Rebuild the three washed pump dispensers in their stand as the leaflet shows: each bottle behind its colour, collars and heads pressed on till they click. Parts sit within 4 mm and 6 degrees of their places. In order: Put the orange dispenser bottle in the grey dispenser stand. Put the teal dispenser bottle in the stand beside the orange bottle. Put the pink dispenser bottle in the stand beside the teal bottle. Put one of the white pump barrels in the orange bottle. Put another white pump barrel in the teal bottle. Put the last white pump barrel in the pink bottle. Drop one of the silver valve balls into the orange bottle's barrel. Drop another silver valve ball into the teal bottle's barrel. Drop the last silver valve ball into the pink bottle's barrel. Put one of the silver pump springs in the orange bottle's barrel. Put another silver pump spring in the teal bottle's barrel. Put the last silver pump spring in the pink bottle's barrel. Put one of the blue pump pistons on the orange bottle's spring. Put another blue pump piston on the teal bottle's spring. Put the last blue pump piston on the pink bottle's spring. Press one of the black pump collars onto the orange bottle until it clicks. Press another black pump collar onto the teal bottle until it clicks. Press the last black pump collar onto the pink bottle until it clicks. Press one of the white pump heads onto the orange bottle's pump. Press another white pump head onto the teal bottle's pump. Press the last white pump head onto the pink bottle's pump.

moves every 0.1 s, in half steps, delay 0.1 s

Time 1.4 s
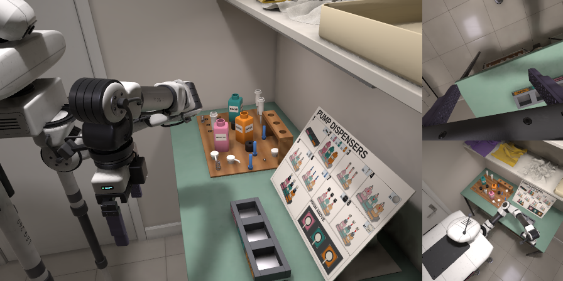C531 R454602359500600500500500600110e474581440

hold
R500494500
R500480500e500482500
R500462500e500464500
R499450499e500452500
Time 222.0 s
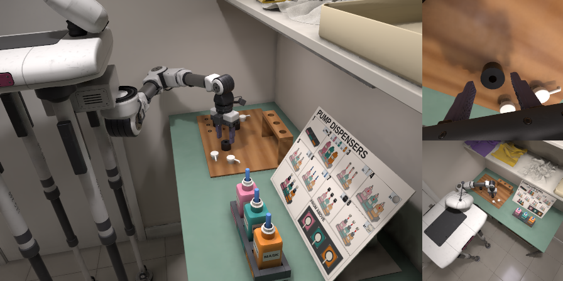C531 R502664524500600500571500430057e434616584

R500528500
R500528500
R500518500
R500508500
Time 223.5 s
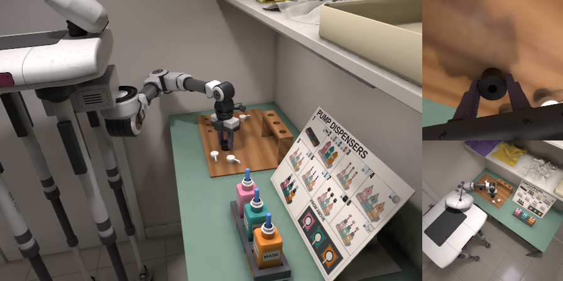C531 R502670524500600500571500430039e434619584

R496442460
R495446435
R495450411e568466476
R494452398e579466469
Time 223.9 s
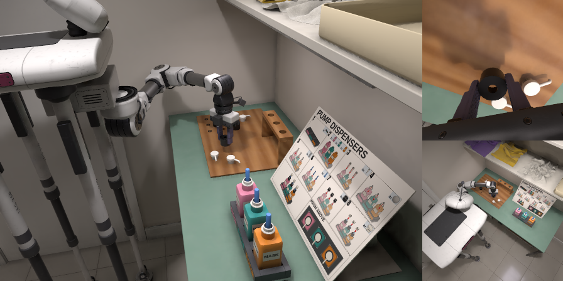C531 R502660517500600500571500430039e439613582

R491454392
R491456392
R493456391
R494456389
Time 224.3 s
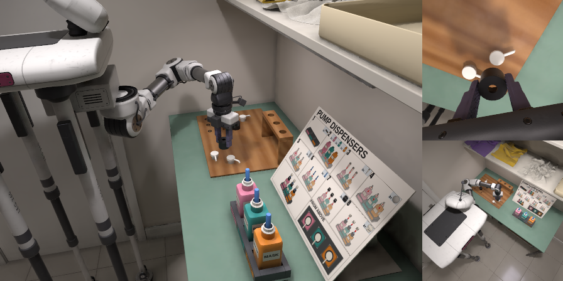C531 R500650495500600501571500430039e456604574

R493456391
R493456391e575454422
R493454391e571456414
R496456391e564456410
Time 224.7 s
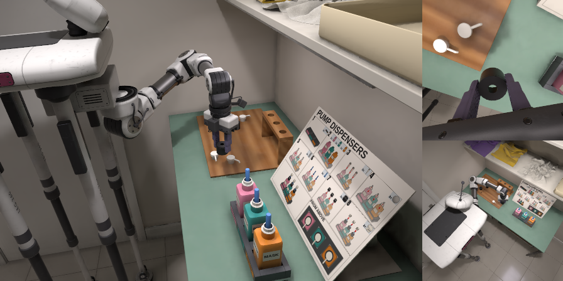C531 R498641473500600501571500430039e472593559

R498458391e556456404
R503460390e553466401
R507460388500500500500e562494393
R513462389e557500390
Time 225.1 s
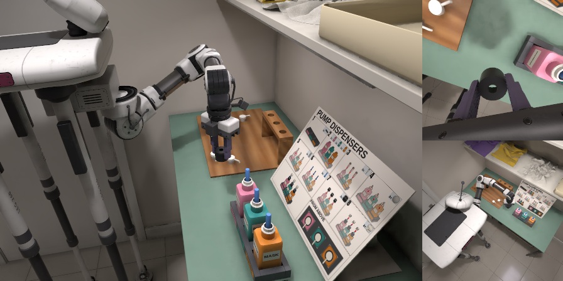C531 R497632451500600500571500430039e484585540

R518468389e542490389
R522470391e527480389
R530472390e521484389
R539478392
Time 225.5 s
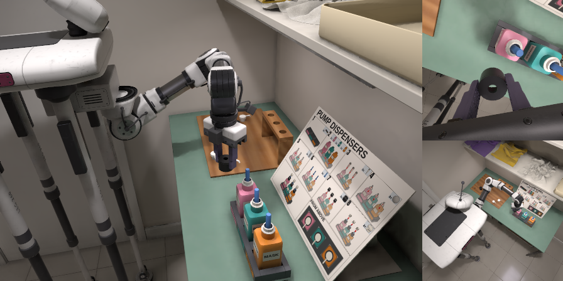C531 R501624425499600501571501430039e495582511

R548482395
R552484396
R555486397
R553492401
